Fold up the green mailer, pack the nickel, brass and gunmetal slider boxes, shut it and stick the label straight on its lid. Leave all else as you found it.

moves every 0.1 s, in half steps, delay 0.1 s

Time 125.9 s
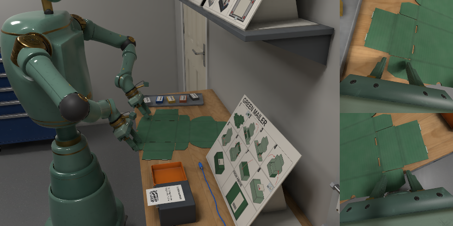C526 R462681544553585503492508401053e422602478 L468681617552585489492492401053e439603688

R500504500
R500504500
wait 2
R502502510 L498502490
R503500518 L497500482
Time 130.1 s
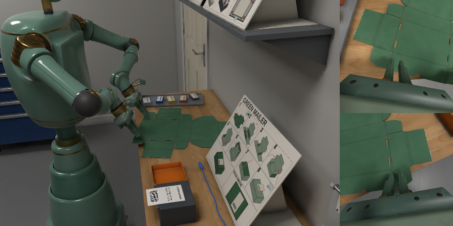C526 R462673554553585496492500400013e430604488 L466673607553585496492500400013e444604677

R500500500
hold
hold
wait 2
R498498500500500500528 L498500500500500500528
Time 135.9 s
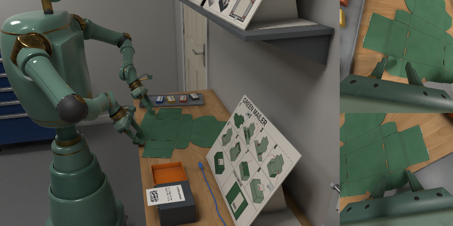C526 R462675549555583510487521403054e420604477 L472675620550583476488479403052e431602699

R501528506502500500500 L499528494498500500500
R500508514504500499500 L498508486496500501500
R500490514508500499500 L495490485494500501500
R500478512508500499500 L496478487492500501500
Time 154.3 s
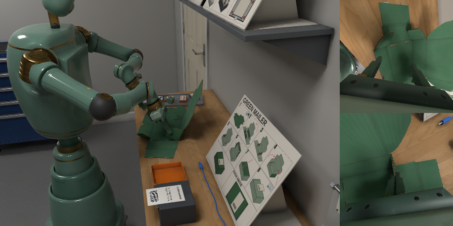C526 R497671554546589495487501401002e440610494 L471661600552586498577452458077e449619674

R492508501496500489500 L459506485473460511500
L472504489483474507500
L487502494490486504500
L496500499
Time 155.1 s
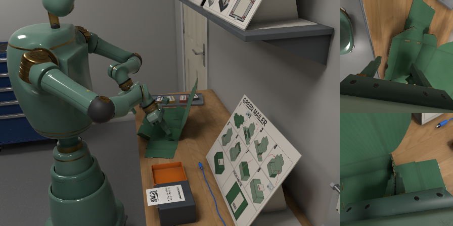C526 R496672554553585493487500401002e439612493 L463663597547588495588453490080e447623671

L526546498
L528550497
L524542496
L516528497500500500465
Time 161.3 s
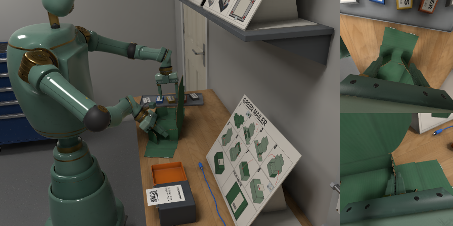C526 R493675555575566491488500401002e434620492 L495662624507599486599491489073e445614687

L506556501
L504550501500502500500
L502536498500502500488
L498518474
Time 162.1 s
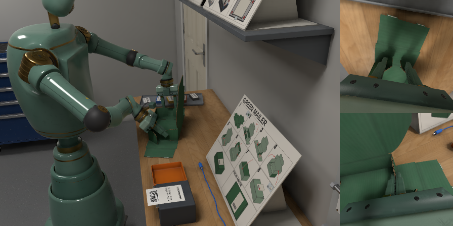C526 R493675555575566491488500401002e434620492 L495675615507599486599491487050e446622677

L493498448500500500518
L494498452
L492502457498500500521
L494502465
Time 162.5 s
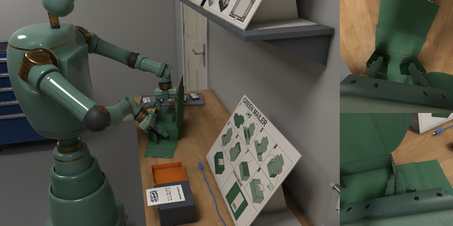C526 R493675555575566491488500401002e434620492 L494674605507599486599492487071e448622671

L493504473500500498503
L495502485500500498500
L496504490
L497504496
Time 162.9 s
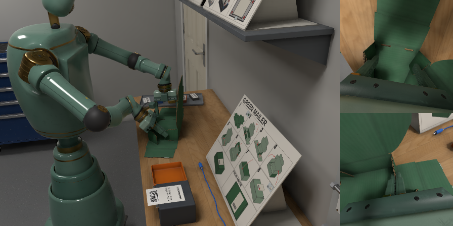C526 R493675555574566492488501401002e434620492 L493674600506599486599492486093e449622667

hold
hold
L499488506500500500490
L500474514500502498490
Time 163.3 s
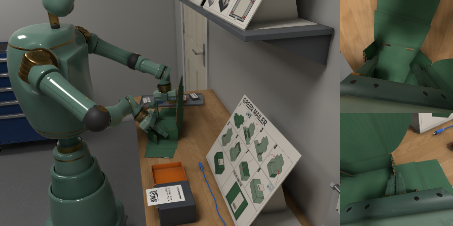C526 R493675555574566492488501401002e434620492 L493674599506599486599492486091e449622667

L506454533501508496490
L509444549505516495492
L510450559507528491500
L510462559510540486504
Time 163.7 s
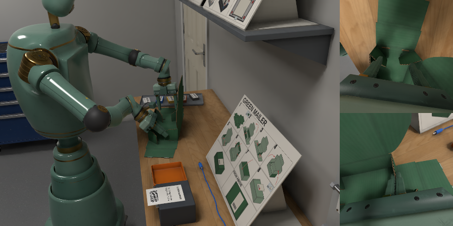C526 R493675555574566491488501401002e434620492 L494664607509599487597488477075e449616676

L509478551513550483500
L507492539515558481503
L505502532515562479500
L505504530515562479504
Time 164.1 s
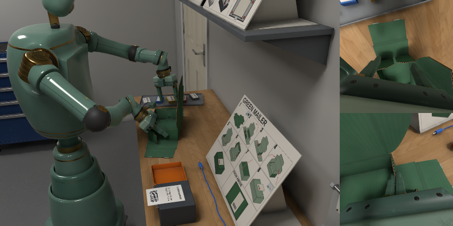C526 R493675555574566491488501401002e434620492 L496660618518598492578481441082e446616683

L505504530515562479500
L507502529514564477503
L505502530514564477500
L505502530517562479504
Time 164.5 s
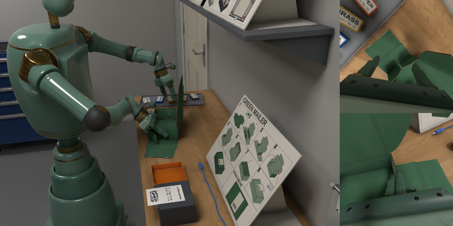C526 R493675555574566492488501401002e434620492 L497661623528595491544479413089e442617688

L505502530515560479500
L504504526513556481500
L503502520509542484500
L502502514507526491500
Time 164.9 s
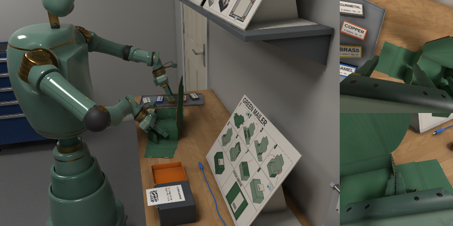C526 R493675555574566492488501401002e434620492 L498661629538592487498487401093e436617696

L503500506503514495500
L502500502
hold
hold
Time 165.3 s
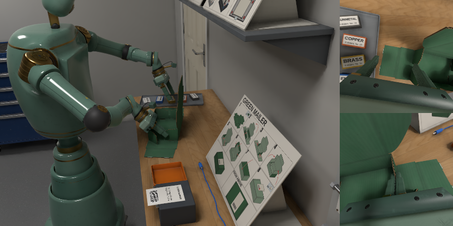C526 R493675555574566491488501401002e434620492 L498661631541590485485490402093e434617698

R499508496504502501500 L499518504492498501500
R499508496510502500500 L497538507484496503500
R499508494512502500500 L495554505482496503500
R499508494512502500500 L496560499486498502500
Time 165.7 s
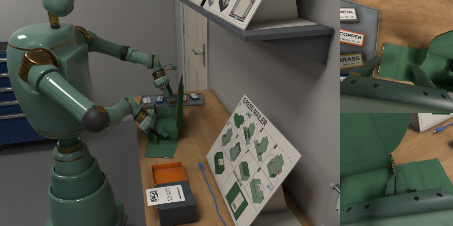C526 R493675555575566494488505401002e434620491 L498667632540589479487483402093e432619700

R499508494508502501500 L497552496
L499534494
L498514486
L497500480e500512488
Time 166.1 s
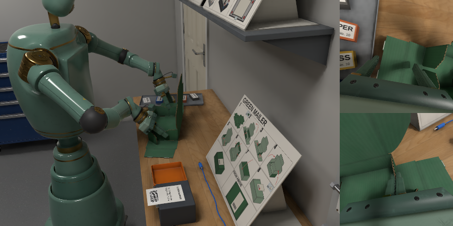C526 R493675554575566497488510401002e432620489 L497677631539589475487478403093e429624699

R500508498496500503500 L497490482
R500508500494500503500 L498486488
R500508502492502503500 L500484486
R500508502490502504500 L499486482498500500481
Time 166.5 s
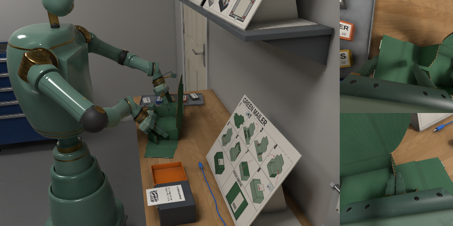C526 R493675554575566494488506401002e433620490 L497674628539589476488479403094e429624697

R500508502490500504500 L497486482500500500500
R500508502492500503500 L498486486502500500460
R499508504 L498488486508500499471
L498488488516500497466
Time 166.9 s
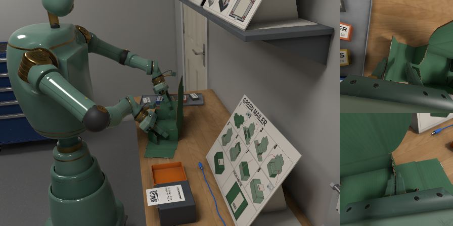C526 R493675554574566491487500401002e434620492 L496671626540589479488482402047e432624695

L499492492524502498500
L502498498526500498491
L503500506518500497500
L502500510508500499492
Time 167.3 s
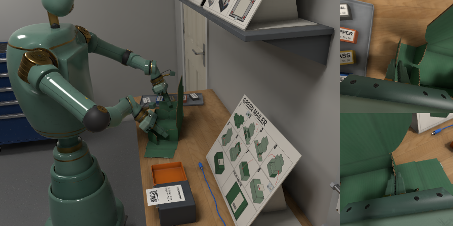C526 R493675554574566490487500401002e434620492 L496670625542591493488498401008e436623691

L501500508
hold
L502490502506500499500
L501478496510500498500
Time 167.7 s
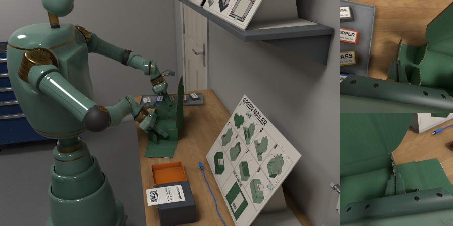C526 R493675555574566491487500401002e434621492 L496669626542591494487499401002e436623691

L499468484516498497500
L498466474524498496500
L496466464530500495500
L496470456533500494500
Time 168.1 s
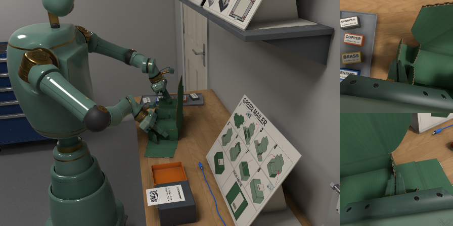C526 R493675555574566490487500401002e434621493 L496663622543590507488513402002e441621685

L495476448535500494500
L494480444537502493500
L494490442533502494500
L495496448528502495500e526476416
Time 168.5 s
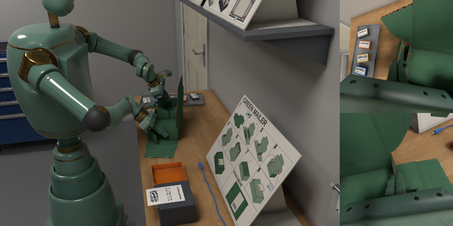C526 R493675555574566490487500401002e434621493 L495658612546582533489542410002e451618667

L494500467514500498500
hold
L499506496496502501500
hold
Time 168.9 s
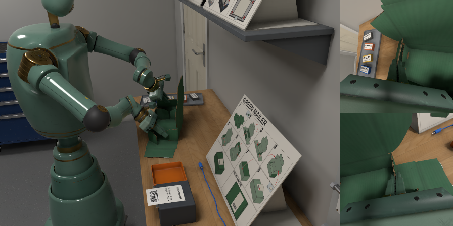C526 R493675555574566490487500401002e434620492 L494657607548578541489552415002e455613655

hold
L500502502496500499522
L501498508494500499524e503490518
L503490520482500503500
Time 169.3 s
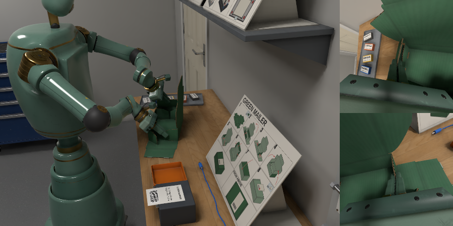C526 R493675555574566490487500401002e434621492 L494657607548578541489552415017e455613655

L506482535470500505500
L512476557454500506500
L519474574444500508500
L527484585443500508500
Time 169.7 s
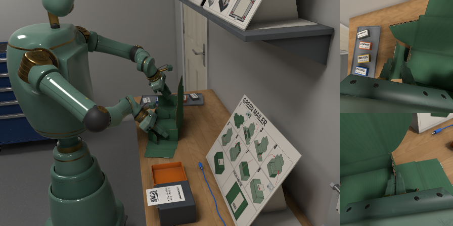C526 R493675555574566491487501401002e434621492 L497652619544589515488522403026e449614678

L533500586444500508504
L537526571446500507500
L535548549450500505503
L528558507456500504500
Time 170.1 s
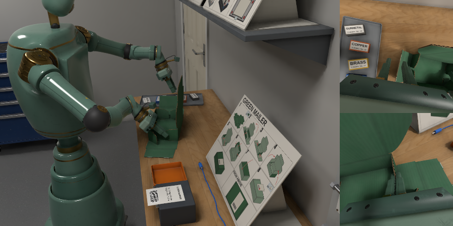C526 R493675555574566491487501401002e434620492 L504657634540589479488483402033e434618698

L517558469462498503500
L507544446472498501503
L501528445480498499524
L497520450472498501500
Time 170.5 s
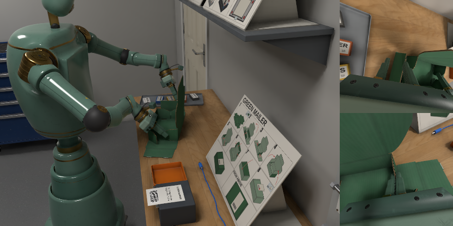C526 R493675555574566490487500401002e434621492 L506665625539583460488462408057e431625695

L497518458462498503520
L496518468464498502500
L497518470472496501489
L495512462485496496500
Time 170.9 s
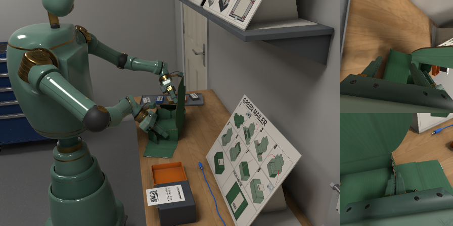C526 R493675555574566490487500401002e434621492 L506668619539572443490442419075e428629695

L492504457497496494486e494526477
L492498455503496493500
L494498454503496495487
L496498464497496496500
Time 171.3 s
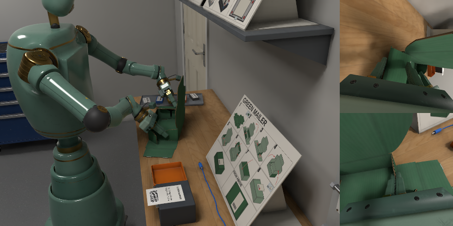C526 R493675554574566490487500401002e434621492 L504668609545569443490440421041e427635689

L497502470496498499496
L497512480521498494500
L498520490553498489500
L499526492557498488500
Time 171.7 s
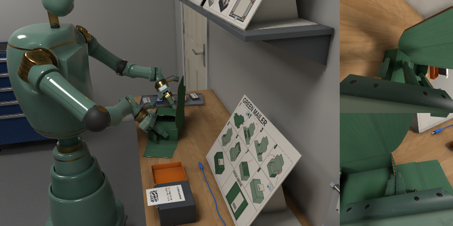C526 R493675555574566490487500401002e434621492 L504669605548572450489449415037e428636686

L501528496547498490496
L502532500539498493497
L502532500535500494500
L500530502535500494500
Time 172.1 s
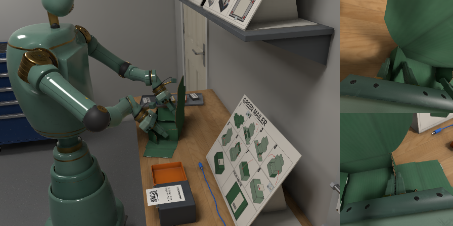C526 R493675554574566490487500401002e434621492 L504675604555581480488484402034e434637675

L501522504533500494490
L501512508522500498500
L501504508508500501490
L502504512502500502490
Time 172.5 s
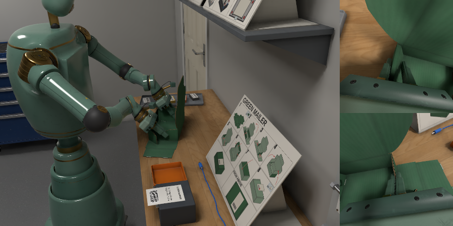C526 R493675554574566490487500401002e434621492 L504677605557582492487499401026e435638671

L503502516504498501490
L503498518504498501490
L503496516504498501490
L504498510504498501491
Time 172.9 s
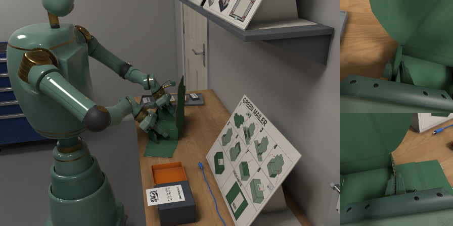C526 R493675555574566491487501401002e434620492 L504677607557581491486498401018e435637673

L503498506506498501492
L503500506504498501493
L501500504502498500494
L500500502502498500495
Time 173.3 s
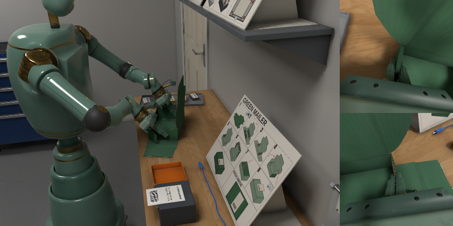C526 R493675555574566491487501401002e434620492 L504677608557582492487499401010e435637673

L502500500502498500495
L502500500502498500495
L502498500502496500513
L500496500
L500494500
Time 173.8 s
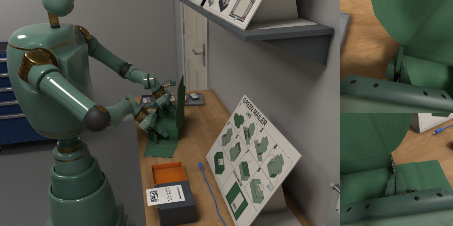C526 R493675555574566491487501401002e434620492 L504677608557582492486500401022e435637673

L506496499500502500500
L511498496500506500500
L513502496500506500500
L511502494500506500503
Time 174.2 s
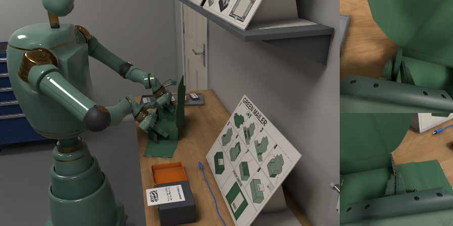C526 R493675555574566491487501401002e434620492 L506676607557582491485500401022e436636672

L507508493
L501514494500502500487
L500510500
L501500508502500500474
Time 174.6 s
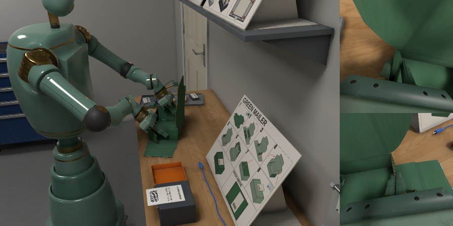C526 R493675555574566491487501401002e434620492 L507677606557582490482500402026e437636672

L502494510
L501492508
L501494504
L500496500500500500500
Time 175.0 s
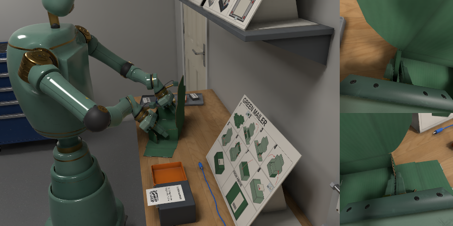C526 R493675555574567491488501401002e434620492 L507677607557582490482501402009e437636673

hold
hold
R500504498498500502518
R496500499498500502520
R492488499
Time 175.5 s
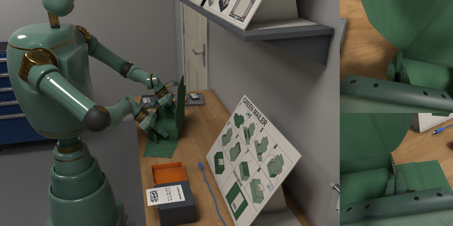C526 R493675555574567491488501401021e434620492 L507677607557582491483501402009e437636673

R487470498498504500506 L498500498498500500510
R479456496505512503500e503488493 L498502500498500500504
R474448492514522508511 L498506502500500500500e493506497
R476454490523536514500 L498506502506500499500e497508492
